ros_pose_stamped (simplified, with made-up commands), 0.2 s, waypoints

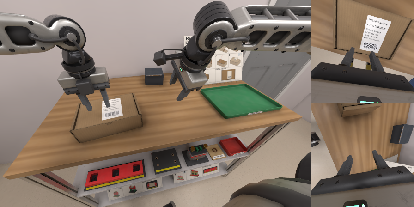R 396 -227 1020, 44 -2 -90, 90 -5 44, 60. L 456 38 987, 5 0 -100, -6 -100 0, 46. Base. Head -22 40. Camera 118 -33 1233, 71 -29 -64, -38 -93 0
right_pose: {position: {x: 0.3962, y: -0.2269, z: 1.0199}, orientation: {x: 0.709, y: 0.669, z: 0.155, w: 0.162}}
right_gripper: {position: 0.0599}
left_pose: {position: {x: 0.4558, y: 0.0384, z: 0.9868}, orientation: {x: 0.999, y: -0.030, z: 0.024, w: 0.002}}
left_gripper: {position: 0.0461}
base: {forward: 0.0000, left: 0.0000, turn_left: 0.000}
head: {pan: -0.389, tilt: 0.699}

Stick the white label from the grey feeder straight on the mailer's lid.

right_pose: {position: {x: 0.3962, y: -0.2268, z: 1.0191}, orientation: {x: 0.708, y: 0.669, z: 0.156, w: 0.165}}
left_pose: {position: {x: 0.4541, y: 0.0886, z: 0.9987}, orientation: {x: 0.998, y: -0.030, z: 0.052, w: 0.003}}
left_gripper: {position: 0.0598}
base: {forward: 0.0002, left: 0.0000, turn_left: 0.000}
head: {pan: -0.388, tilt: 0.699}
